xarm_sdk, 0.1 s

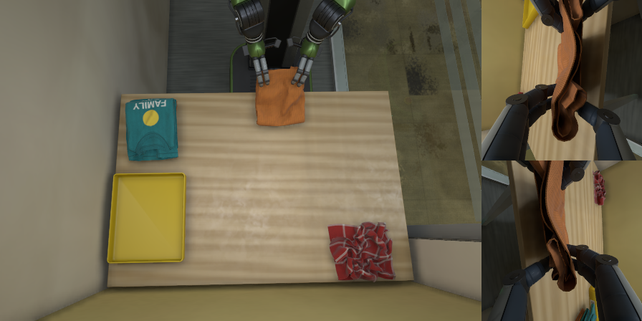R 345 -106 101, 76 25 -60, 62 0 78, 3, tips 0 -10 142, 12 10 145, -12 11 145. L 344 11 102, 75 -31 -58, -61 0 -79, 2, tips 0 9 143, 12 -10 145, -12 -11 146. Base. Camera 859 -205 1093, -22 1 -97, 1 100 1
right.set_servo_cartesian([344.7, -106.1, 101.4, 127.4, -8.6, 101.4])
right.set_gripper_position(21)
right.move_thumb(0.0, -9.6, 142.4)
right.move_index(11.5, 9.8, 144.5)
right.move_middle(-11.5, 11.3, 145.0)
left.set_servo_cartesian([344.3, 10.5, 101.8, -126.4, -11.3, -104.6])
left.set_gripper_position(15)
left.move_thumb(0.0, 9.0, 142.6)
left.move_index(11.5, -9.5, 144.7)
left.move_middle(-11.5, -11.2, 145.6)
base.move(0.0, 0.0, 0.0)

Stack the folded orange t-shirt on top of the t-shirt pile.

right.set_servo_cartesian([347.7, -106.2, 109.3, 128.4, -8.8, 100.7])
right.set_gripper_position(0)
right.move_thumb(0.0, 5.7, 135.1)
right.move_index(11.5, -2.7, 139.4)
right.move_middle(-11.5, -2.4, 139.4)
left.set_servo_cartesian([347.3, 10.5, 109.6, -127.4, -11.5, -104.4])
left.set_gripper_position(0)
left.move_thumb(0.0, -7.4, 134.3)
left.move_index(11.5, 2.9, 139.3)
left.move_middle(-11.5, 4.6, 138.6)
base.move(0.0, -0.2, 0.0)
